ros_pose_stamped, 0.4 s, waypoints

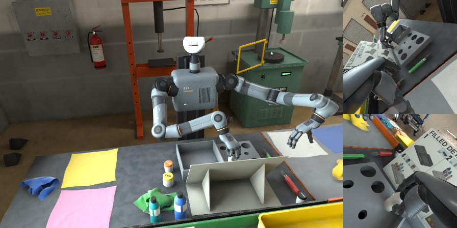R 517 111 913, -1 1 -100, 91 42 0, 26, tips 17 24 123, 25 67 125, 6 65 125, -14 43 56. L 535 472 972, 14 1 -99, 0 100 1, 96, tips 17 13 122, 29 -106 123, 6 -107 125, -18 -107 121. Base. Camera 1511 -302 1782, -86 8 -50, 12 99 -4
right_pose: {position: {x: 0.5173, y: 0.1111, z: 0.9132}, orientation: {x: -0.537, y: -0.844, z: -0.003, w: 0.007}}
right_gripper: {position: 0.0258}
right_thumb: {thumb_x: 0.0166, thumb_y: 0.0237, thumb_z: 0.1235}
right_index: {index_x: 0.0253, index_y: 0.0672, index_z: 0.1254}
right_middle: {middle_x: 0.0056, middle_y: 0.0648, middle_z: 0.1245}
right_ring: {ring_x: -0.0135, ring_y: 0.0425, ring_z: 0.0561}
left_pose: {position: {x: 0.5354, y: 0.4725, z: 0.9718}, orientation: {x: -0.001, y: 0.997, z: 0.005, w: 0.072}}
left_gripper: {position: 0.0960}
left_thumb: {thumb_x: 0.0169, thumb_y: 0.0127, thumb_z: 0.1220}
left_index: {index_x: 0.0291, index_y: -0.1060, index_z: 0.1235}
left_middle: {middle_x: 0.0056, middle_y: -0.1069, middle_z: 0.1246}
left_ring: {ring_x: -0.0180, ring_y: -0.1070, ring_z: 0.1210}
base: {forward: 0.0000, left: 0.0000, turn_left: 0.000}

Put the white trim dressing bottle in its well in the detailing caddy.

right_pose: {position: {x: 0.5168, y: 0.1117, z: 0.9018}, orientation: {x: -0.537, y: -0.844, z: -0.003, w: 0.007}}
right_gripper: {position: 0.0108}
right_thumb: {thumb_x: 0.0236, thumb_y: 0.0669, thumb_z: 0.1044}
right_index: {index_x: 0.0233, index_y: 0.0400, index_z: 0.1151}
right_middle: {middle_x: 0.0056, middle_y: 0.0447, middle_z: 0.1153}
right_ring: {ring_x: -0.0133, ring_y: 0.0418, ring_z: 0.0568}
left_pose: {position: {x: 0.5353, y: 0.4724, z: 0.9719}, orientation: {x: -0.001, y: 0.997, z: 0.005, w: 0.072}}
